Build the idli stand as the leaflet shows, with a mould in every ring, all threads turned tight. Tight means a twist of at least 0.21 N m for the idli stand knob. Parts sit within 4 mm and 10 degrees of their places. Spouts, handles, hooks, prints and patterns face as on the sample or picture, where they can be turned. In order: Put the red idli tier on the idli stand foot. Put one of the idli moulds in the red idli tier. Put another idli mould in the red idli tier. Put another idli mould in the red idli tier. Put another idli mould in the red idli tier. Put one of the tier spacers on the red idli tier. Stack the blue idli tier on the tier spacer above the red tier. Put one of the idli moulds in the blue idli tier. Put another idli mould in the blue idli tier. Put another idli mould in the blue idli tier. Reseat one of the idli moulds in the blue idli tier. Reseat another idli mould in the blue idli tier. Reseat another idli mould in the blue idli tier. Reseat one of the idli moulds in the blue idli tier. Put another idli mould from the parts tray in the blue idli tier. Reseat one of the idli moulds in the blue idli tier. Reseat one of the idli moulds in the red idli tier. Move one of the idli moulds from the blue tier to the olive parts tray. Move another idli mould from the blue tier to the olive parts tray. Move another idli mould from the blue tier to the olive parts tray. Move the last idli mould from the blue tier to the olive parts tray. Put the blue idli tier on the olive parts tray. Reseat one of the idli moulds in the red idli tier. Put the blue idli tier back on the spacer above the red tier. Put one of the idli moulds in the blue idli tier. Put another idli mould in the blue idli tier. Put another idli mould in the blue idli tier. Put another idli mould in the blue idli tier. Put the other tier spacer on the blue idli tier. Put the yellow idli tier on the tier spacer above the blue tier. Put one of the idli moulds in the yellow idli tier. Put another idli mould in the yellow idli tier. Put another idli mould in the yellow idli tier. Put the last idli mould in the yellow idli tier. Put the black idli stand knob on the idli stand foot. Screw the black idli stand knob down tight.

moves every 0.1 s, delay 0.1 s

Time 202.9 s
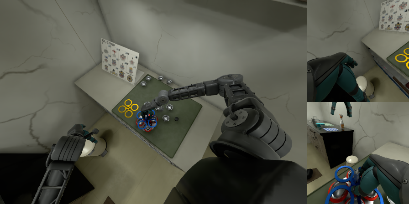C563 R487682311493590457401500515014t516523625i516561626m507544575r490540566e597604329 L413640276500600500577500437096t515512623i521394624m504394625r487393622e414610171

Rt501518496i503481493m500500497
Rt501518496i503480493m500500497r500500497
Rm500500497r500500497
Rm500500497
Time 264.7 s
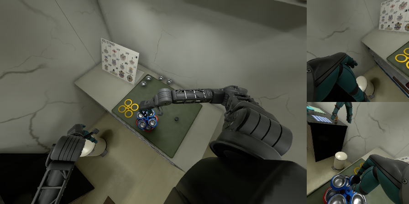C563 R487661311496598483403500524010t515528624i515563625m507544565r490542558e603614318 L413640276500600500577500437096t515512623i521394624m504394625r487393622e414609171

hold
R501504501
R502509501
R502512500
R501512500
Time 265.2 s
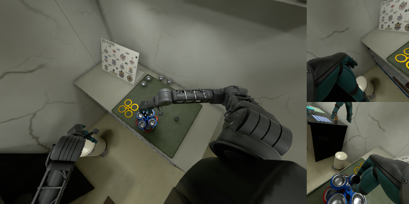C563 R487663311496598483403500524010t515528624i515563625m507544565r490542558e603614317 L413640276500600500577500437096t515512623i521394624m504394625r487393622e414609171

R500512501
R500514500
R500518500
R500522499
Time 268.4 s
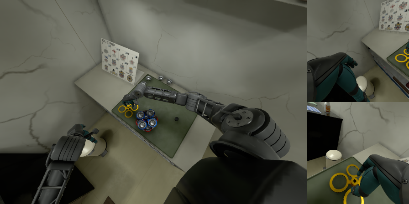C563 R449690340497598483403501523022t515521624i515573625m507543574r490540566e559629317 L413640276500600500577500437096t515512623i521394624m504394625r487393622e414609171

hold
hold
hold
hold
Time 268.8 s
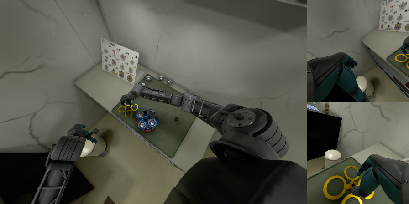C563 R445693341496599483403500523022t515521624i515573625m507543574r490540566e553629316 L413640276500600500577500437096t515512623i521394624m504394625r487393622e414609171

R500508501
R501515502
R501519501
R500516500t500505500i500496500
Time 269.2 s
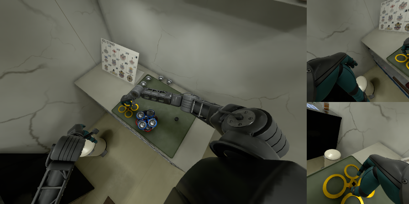C563 R445696342496599483403500523022t515521624i515573625m507543574r490540566e553630315 L413640276500600500577500437096t515512623i521394624m504394625r487393622e414609171

R500511499
R500506500
R500503500t500499500i500496500
hold
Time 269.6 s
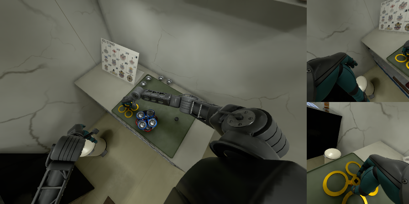C563 R445701342496599483403500523017t515524624i515570625m507543574r490540566e551630314 L413640276500600500577500437096t515512623i521394624m504394625r487393622e414609171

Ri500496500
Ri500496500
Rt499499500i500496500
Ri500496500
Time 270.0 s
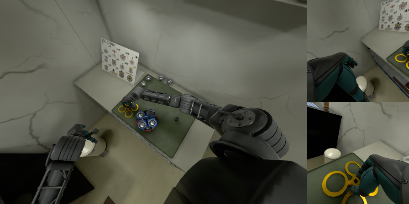C563 R445701342496599483403500523016t516523624i515565625m507543574r490540566e551630314 L413640276500600500577500437096t515512623i521394624m504394625r487393622e414609171

Ri500496500
Ri500496500
Ri500496500
Rt499502500i500498499
R501502499t500509498i501492497m500500499r500500498
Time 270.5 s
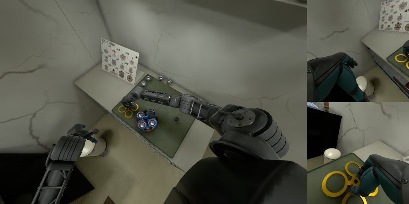C563 R445701342496599483403500523015t516522624i515561626m507543574r490540566e551630314 L413640276500600500577500437096t515512623i521394624m504394625r487393622e414609171

R502500499t501516497i503486495m500500497r500500497
R501494499t501517496i503484494
R501486499t501516496i503484494m500500497r500500497
R500476500t501516496m500500497r500500497
R501469500m500500497
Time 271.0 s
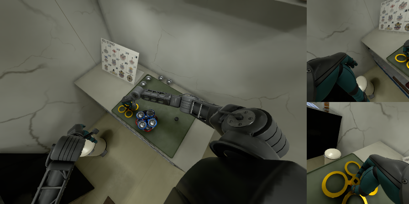C563 R445699341496599483403500523012t515525624i516560625m507543571r490540563e552630315 L413640276500600500577500437096t515512623i521394624m504394625r487393622e414609171

R503466498m500500497r500501497
R505466496
R507468495t502516496m500500497r500501497
R509470494499499500500
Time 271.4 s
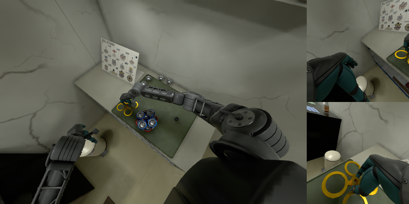C563 R446686341496599484403500523012t515525624i517560625m507544567r490541559e557628317 L413640276500600501577500437096t515512623i521394624m504394625r487393622e414609171

R511473492m500500497r500501498
R513475490
R515477489
R517479487500499500500m500501499r500501499
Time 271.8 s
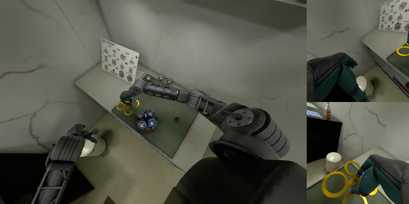C563 R450675338496598483403500522012t515525624i517560625m507544564r490542557e563626320 L413640276500600501577500437096t515512623i521394624m504394625r487393622e414609171

R519483486
R520485485
R523487483
R527488480
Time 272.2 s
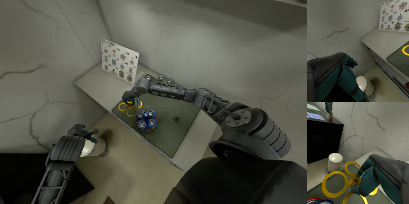C563 R458667332496599483402500522013t515525624i517560625m507545563r490543556e572625321 L413640276500600500577500437096t515512623i521394624m504394625r487393622e414609171

R533488476500499500500
R538487472
R539489471
R537492473499499500500t503516496
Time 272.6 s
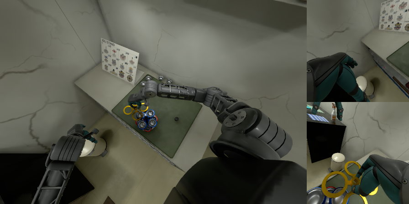C563 R471662323496599484402500521013t515525624i517560625m507545563r490543556e586621321 L413640276500600501577500437096t515512623i521394624m504394625r487393622e414609171

R531496477
R525500481
R517506487
R511510492
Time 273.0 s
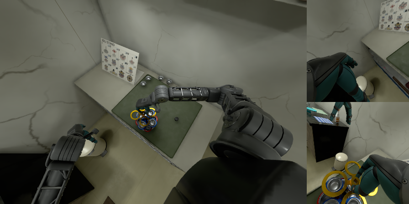C563 R484660313496598483402500520013t517525624i517560625m507545563r490543556e600614319 L413640276500600501577500437096t515512623i521394624m504394625r487393622e414609171

R505508496
hold
R500500500
hold
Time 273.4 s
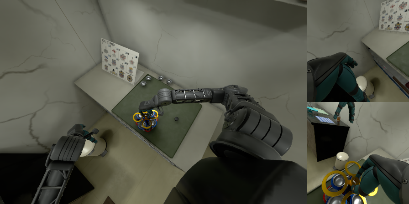C563 R487663311496598483402500520013t517525624i517560625m507545563r490543556e603613318 L413640276500600500577500437096t515512623i521394624m504394625r487393622e414609171

hold
R500504502500499499500
R499507503501498499500
R499509502
R500510501500499500500
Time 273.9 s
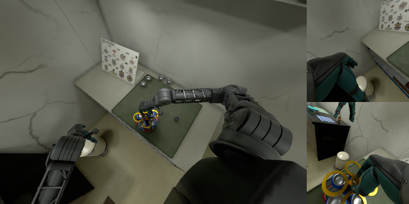C563 R487664311497599483402501519013t517525624i517560625m507545563r490543556e602613319 L413640276500600500577500437096t515512623i521394624m504394625r487393622e414609171

R500511500500499500500
R500510500
R500510500
R500510501t502513497i501488496
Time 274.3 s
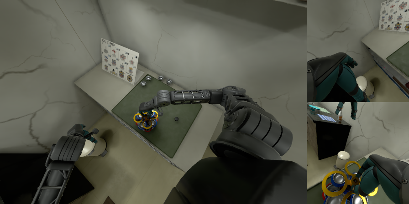C563 R486668311498599483402500517013t517525624i517560625m507545563r490543556e602615318 L413640276500600500577500437096t515512623i521394624m504394625r487393622e414609171

R500507500t500504499i500496499
Rt499499500i500501500
Rt499497500i500503500
Rt500496500i501504500
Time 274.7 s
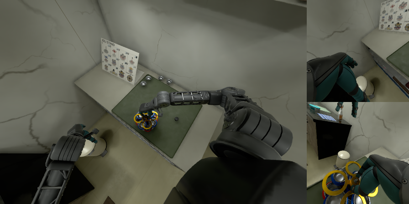C563 R486671312498599483402501517014t517524624i516561625m507545563r490543556e602616317 L413640276500600500577500437096t515512623i521394624m504394625r487393622e414609171

Ri500503500
Rt500499500i500506500m500499503r500499502
Rt499502500i499506500m500500506r500498506
R500497501t499501500i499507500m500498507r500497507
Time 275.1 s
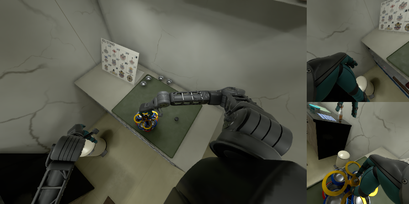C563 R487671312498599483402501517020t517520624i516566625m507544564r490543556e602616317 L413640276500600500577500437096t515512623i521394624m504394625r487393622e414609171

R500490503m499500506r500498506
R500485508500501500500m499500505r500500505
R499484514
R498489522501503500500t499487500i499512500m500500502
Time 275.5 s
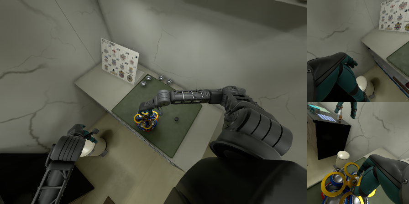C563 R487668313497599483402500518022t516521624i515573625m506543572r490540564e602614318 L413640276500600500577500437096t515512623i521394624m504394625r487393622e414609171

R497495530501505499500t499486500i499513500
R496502539501507499500i500511500m500500501
R494508547502508499500t500495500
R493512552503510499500
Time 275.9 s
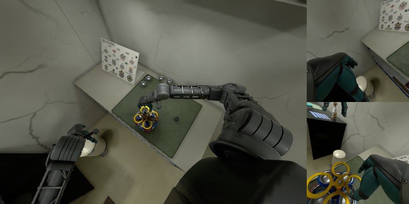C563 R485666324497599485403501524040t515509624i515585625m506543574r490541566e600613321 L413640276500600500577500437096t515512623i521394624m504394625r487393622e414609171

R493515553503511499500
R493516554503512498500
R493517554503513498500
R493516554504513498500
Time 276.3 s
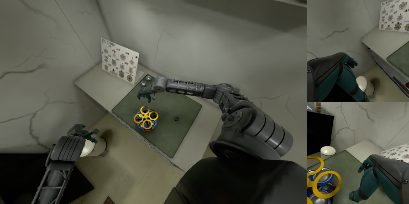C563 R483671346497599488407502538043t515507624i515586625m506543574r490541566e594616322 L413640276500600500577500437096t515512623i521394624m504394625r487393622e414609171

R493516554504513499500
R493516554504513499500
R493517554504513499500
R493517554504513498500
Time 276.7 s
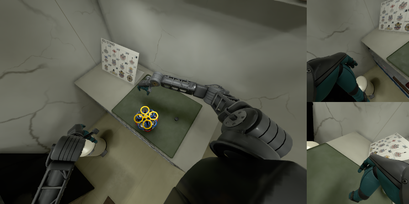C563 R480678368498600493416502554043t515507624i515586625m506543574r490541566e584620322 L413640276500600500577500437096t515512623i521394624m504394625r487393622e414609171

R493517554503512498500
R493516553503511499500
R494517550503510499500
R495517541503508499500
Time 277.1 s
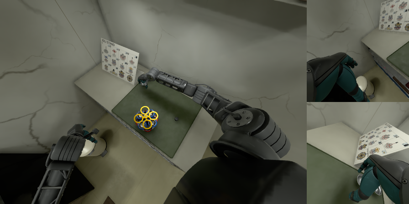C563 R477685389499600497426502567043t515507624i515586625m506543574r490541566e569622324 L413640276500600500577500437096t515512623i521394624m504394625r487393622e414609171

R495516531502506499500
R497512519
R499506509
hold
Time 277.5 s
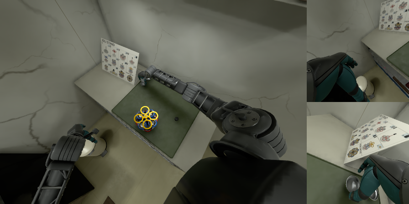C563 R475691403500600499432501573043t515507624i515586625m506543574r490541566e555620326 L413640276500600500577500437096t515512623i521394624m504394625r487393622e414609171

hold
hold
R501506501501500501500
R503513501502500501500
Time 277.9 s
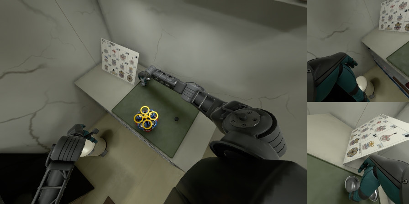C563 R475691403500600499432501573043t515507624i515586625m506543574r490541566e554620326 L413640276500600500577500437096t515512623i521394624m504394625r487393622e414609171

R503517500
R501515499t500507500i500495500
R499510500
R499506501i500495500
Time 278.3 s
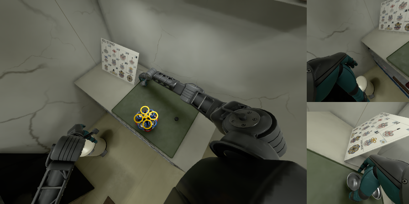C563 R476697404499600501432499573041t515508624i515585625m506543574r490541566e552621325 L413640276500600500577500437096t515512623i521394624m504394625r487393622e414609171

R500503501t500504500i500495500
Rt500503500i500495500
Rt500501500i500498500
R500499499t501507499i501493499m500500498r500500499
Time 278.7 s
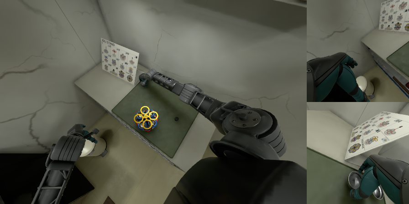C563 R476698404499600501432499573033t515514624i515580625m506543574r490541566e551620324 L413640276500600500577500437096t515512623i521394624m504394625r487393622e414609171

R500494499t501513499i501487499m500500497r500500497
R500486499t501515498i501485498m500500497
R500478497t501517498i501483498m500500497r500500497
R500473493500499500500m500500497r500500497
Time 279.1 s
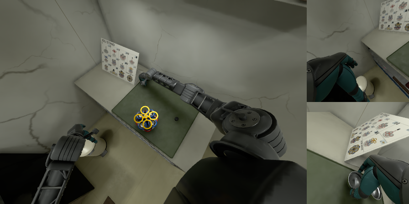C563 R475695404499600501432499573031t515515624i515579625m506544571r490541563e553621325 L413640276500600500577500437096t515512623i521394624m504394625r487393622e414609171

R500472485500498501500m500500497
R500474478500497500500m500500497r500501497
R500477469500496500500
R499479462500496500500m500500497r500501497
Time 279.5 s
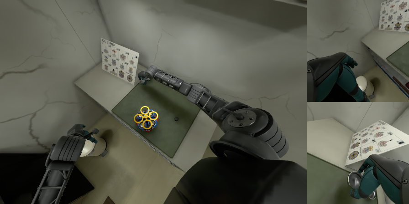C563 R475684397499600502430498571031t515515624i515578626m506544567r490541560e563621325 L413640276500600500577500437096t515512623i521394624m504394625r487393622e414609171

R499482454499495500500
R498483449499494500500m500500497r500501498e528500495
R498484445500493500500
R498485444500493500500
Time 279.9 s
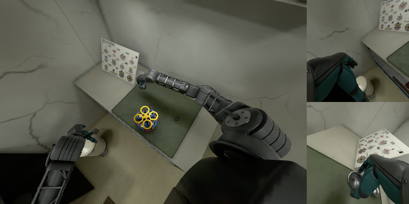C563 R475676378499600501425498566031t515515624i515578626m506544564r490542557e574623323 L413640276500600500577500437096t515512623i521394624m504394625r487393622e414609171

R498486442499492500500m500501499r500501499
R498485442499492500500
R499485442499492500500
R499485442499493500500
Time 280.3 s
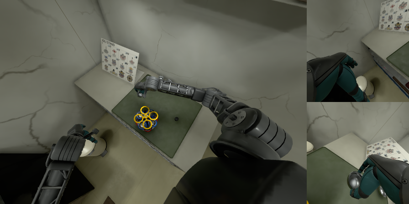C563 R475671355498600502418498558032t515515624i515578626m506545563r490544556e583623320 L413641276500600500577500437096t515512623i521394624m504394625r487393622e414610171

R498485442500493500500
R498485443500493500500
R498486442500493500500
R498488443499493500500
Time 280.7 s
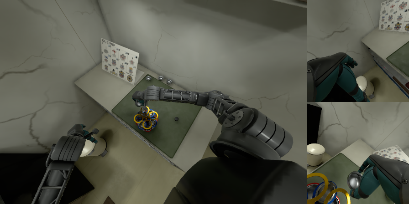C563 R474665331498600501413498550032t515515624i515578626m506545563r490544556e587625317 L413641276500600500577500437096t515512623i521394624m504394625r487393622e414610171

R498492448499495500500
R499498457499496499500
R500505469500497499500
R499510480500498500500
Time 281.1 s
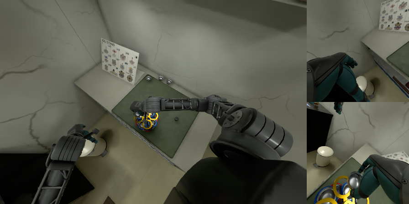C563 R474662312499600501410498544032t515515624i515578626m506545563r490544556e586628313 L413641276500600500577500437096t515512623i521394624m504394625r487393622e414610171

R499509490t500517497
hold
hold
hold
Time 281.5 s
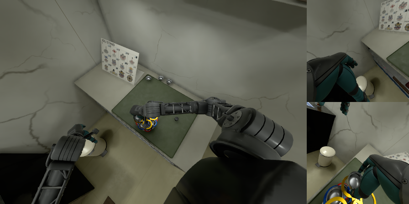C563 R474665308498600501410498543032t514515624i515579626m506545563r490544556e586630310 L413640276500600500577500437096t515512623i521394624m504394625r487393622e414609171

hold
R502505501
R503510501
R503513500
R501512499
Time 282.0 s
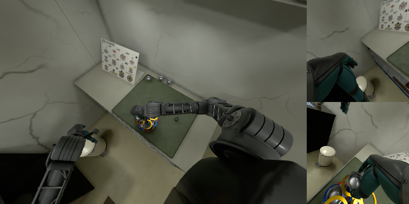C563 R474667308498600501410498543032t514515624i515579626m506545563r490544556e587630310 L413641276500600500577500437096t515512623i521394624m504394625r487393622e414610171

R500510500
R500508500t501512498i502487498
R500506500t500504500i500496500
Rt500499500i500501500
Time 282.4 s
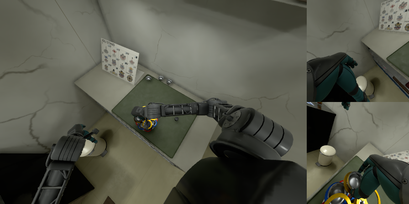C563 R474671308498600501410498543032t514515624i515579626m506545563r490544556e588631309 L413641276500600500577500437096t515512623i521394624m504394625r487393622e414610171

Rt500497500i499503500
Rt500495500i500505500
Rt501494500i500506500m500499505r500498504
Rt501496500i500503500m500498507r500497506
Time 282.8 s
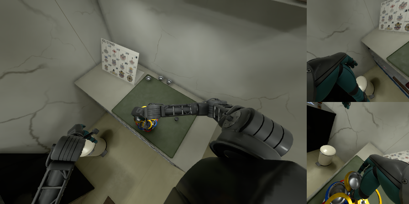C563 R474672308498600501410498543037t514512624i515582626m506545563r490544556e588631308 L413641276500600500577500437096t515512623i521394624m504394625r487393622e414610171

Rt501499500m500499508r500497507
Rm500500506r500499505
Rm500501504r500500504
R500496501t500499500i500501500
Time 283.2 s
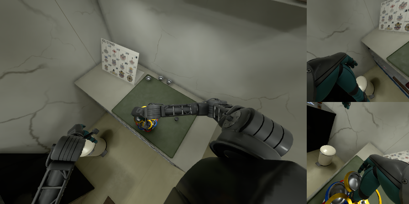C563 R474672308498600501410498543041t515508624i515585626m506543572r490540563e588631309 L413641276500600500577500437096t515512623i521394624m504394625r487393622e414610171

R500488501
R500482506m500500501e498494510
R500481514
R500487526501501499500r500500501
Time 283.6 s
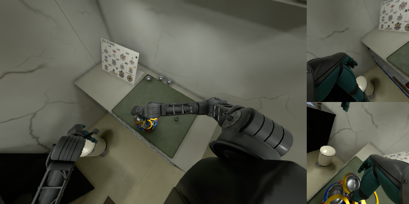C563 R474668309498600501410498543042t515508624i515586626m506544574r490541565e588630310 L413641276500600500577500437096t515512623i521394624m504394625r487393622e414610171

R500495537502502498500
R502504547502504498500
R505509554503504498500
R509513557504505497500
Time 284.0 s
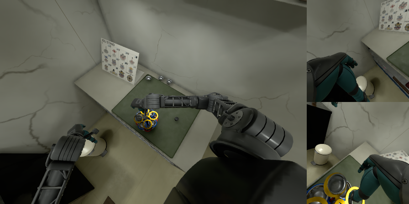C563 R475665323500600503411499545042t515507624i515586626m506544574r490541566e587626315 L413640276500600500577500437096t515512623i521394624m504394625r487393622e414609171

R513514556504505497500
R518514555504506497500
R522514554504506497500
R524514553504506496500
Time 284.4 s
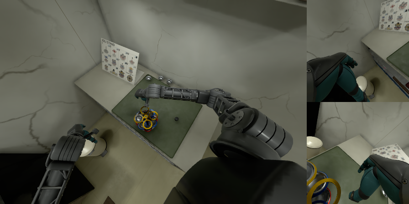C563 R480670345505600508414500551042t515507624i515586626m506544574r490541566e589622319 L413640276500600501577500437096t515512623i521394624m504394625r487393622e414609171

R525514552505506496500
R526514552505506497500
R527514551505507497500
R527514551505507496500
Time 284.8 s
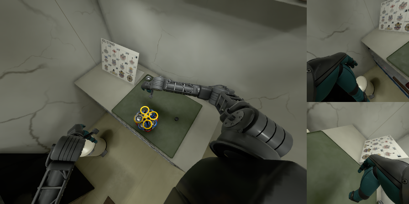C563 R489676367510599513419501558042t515507624i515586626m506544574r490541566e591618321 L413640276500600501577500437096t515512623i521394624m504394625r487393622e414609171

R526514552505506496500
R526514552504506497500
R526514552504506497500
R526514551504506497500
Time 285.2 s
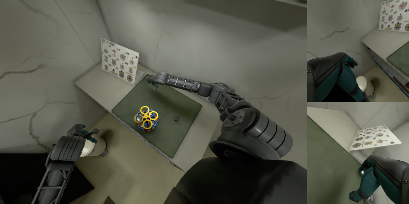C563 R500682388517597517424501565042t515507624i515586626m506544574r490541566e590616323 L413640276500600501577500437096t515512623i521394624m504394625r487393622e414609171

R525514551504505497500
R525514550504505497500
R524515548504504497500
R520515540503504498500
